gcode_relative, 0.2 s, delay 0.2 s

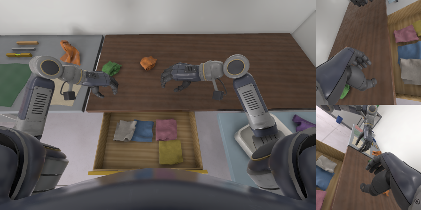R 402 -50 972, 8 38 -92, 20 90 39, 40, tips 15 19 125, 21 74 125, 4 74 125, -13 75 122, -28 77 109. L 407 227 912, -1 0 -100, -45 89 1, 41, tips 15 -19 125, 21 -74 125, 4 -75 125, -13 -75 121, -28 -77 109. Base. Head 0 63. Camera 96 1 1413, 45 0 -89, 0 -100 0

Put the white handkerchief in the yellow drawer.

T1 G91 G1 X0.0 Y0.0 Z0.0 A0.0 B0.0 C0.0 S40.3
T2 G91 G1 X21.7 Y16.8 Z2.5 A-0.1 B0.0 C2.6 S40.3
